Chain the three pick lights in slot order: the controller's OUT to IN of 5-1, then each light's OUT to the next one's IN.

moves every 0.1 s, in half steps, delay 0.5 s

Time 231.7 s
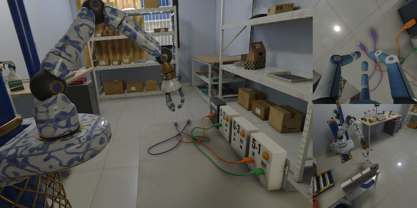C519 R518581471517598511524506403023t500480647i517510646m483510647e442472457

R500500500517608510500
R500500500519606510500
R500500500517596510500
R500500500513578509500
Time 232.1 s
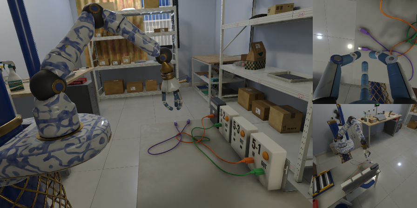C519 R518581471517598510448517417024t500480647i517510646m483510647e439476463

R500500500507546505500
hold
hold
hold
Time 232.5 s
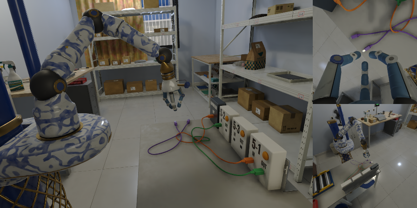C519 R518581471517598510404519477024t500480647i517510646m483510647e437480469

R496496498508510497500
R492490497518520494500e489480487
R489488495525532492500
R487488495529542491500
